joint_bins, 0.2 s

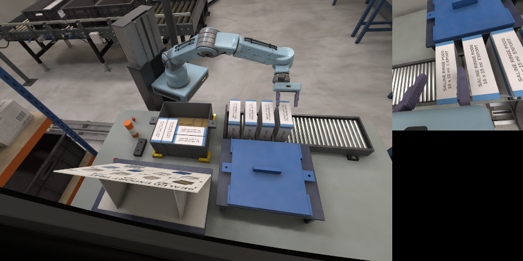R joints 23 54 48 73 -126 100 -102, 735 -136 201, 29 -77 -57, -93 -36 2, 61. Torso joints 445. Base. Camera 773 -769 813, -38 46 -80, 85 51 -12

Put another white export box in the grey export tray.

128 131 127 126 127 125 129 217 128 128 128 128
